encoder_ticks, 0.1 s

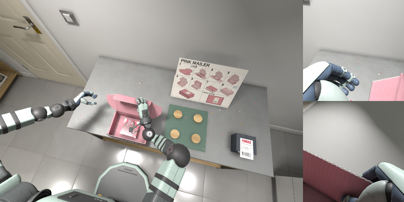R joints 93 19 24 91 -79 43 -81, 608 -43 1033, 71 56 -42, 51 1 86, 0, tips 13 32 103, 17 43 105, 3 44 104, -11 41 103. L joints 123 57 29 112 -2 12 -3, 560 203 1018, 24 -79 -57, -92 -37 13, 37, tips 12 -14 105, 17 -63 105, 4 -64 105, -11 -64 102. Torso joints 787. Base. Camera 301 -204 1819, 38 10 -92, 24 -97 0
3101,2262,2317,3080,1155,2542,1124,0,13,32,103,17,43,105,3,44,104,-11,41,103,3447,2699,2373,3318,2026,2190,2019,37,12,-14,105,17,-63,105,4,-64,105,-11,-64,102,787,0,0,2048

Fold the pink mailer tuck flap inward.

2958,2267,2418,2930,1095,2431,1034,0,14,38,102,17,35,102,3,42,103,-10,38,102,3448,2699,2373,3317,2027,2188,2021,37,13,-15,105,17,-63,105,3,-63,105,-11,-65,102,786,0,0,2048
